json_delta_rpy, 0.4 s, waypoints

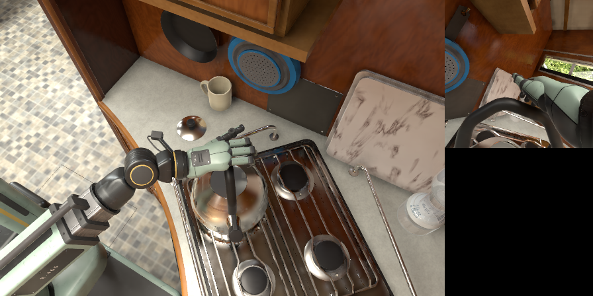R 378 533 240, 43 51 -75, 66 39 64, 0, tips 65 96 80, 23 81 105, 5 84 111, -13 78 106. Camera 557 191 971, -27 41 -87, 87 50 -3

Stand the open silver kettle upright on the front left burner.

{"arm": {"position": {"x": -22.7, "y": -26.6, "z": 76.0}, "thumb": {"thumb_x": -0.7, "thumb_y": -0.2, "thumb_z": 0.1}, "index": {"index_x": 0.2, "index_y": -0.2, "index_z": 0.2}, "middle": {"middle_x": 0.0, "middle_y": 0.5, "middle_z": 0.3}, "ring": {"ring_x": 0.3, "ring_y": 0.2, "ring_z": 0.2}}}
